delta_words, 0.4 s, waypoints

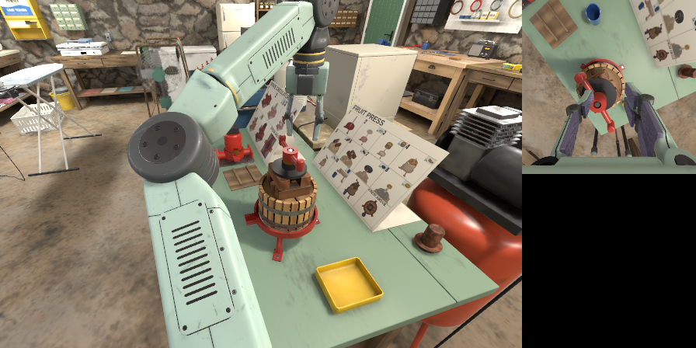R 103 234 521, 4 100 5, 97 -3 -24, 51. Base. Camera 564, 0 58 82, 100 0 0

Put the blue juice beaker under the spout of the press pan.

R right 40 down 44 away 75 tipaway 8 cw 8 tipright 5 open 25
